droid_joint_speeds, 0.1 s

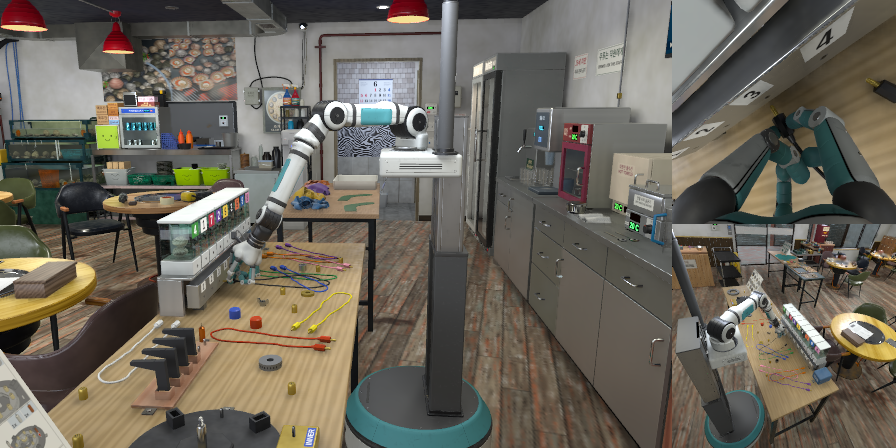R joints -39 79 70 -79 19 -69, 657 376 870, 53 1 -85, -85 -1 -53, 39, tips 0 28 100, 13 -1 144, 16 22 108, -16 22 108, -13 0 143. Torso joints 919. Base. Camera 139 2019 1418, 10 -97 -21, -100 -10 -1

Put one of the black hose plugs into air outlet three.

[0.00, 0.06, -0.14, 0.30, 0.08, -0.21, 0.75, 0.000, 0.000, 0.000, 0.000, 0.000, 0.000, 0.000, 0.000, 0.000, 0.000, 0.000, 0.000, 0.000, 0.000, 0.000, 0.000, 0.000, 0.000, 0.00]
